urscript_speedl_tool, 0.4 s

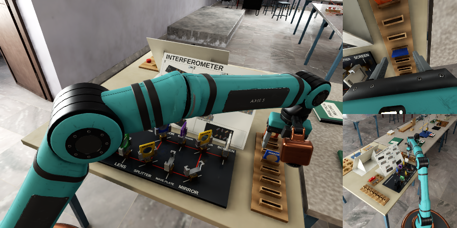R 372 487 470, 0 100 0, 93 0 -36, 68. Base. Camera 580, 2 61 79, 100 -3 0

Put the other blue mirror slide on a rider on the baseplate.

speedl(in_tool([0.000, 0.001, 0.044, 0.00, 0.00, 0.00]), a=5)
rq_move(98)
set_base([0.000, 0.000, 0.000])
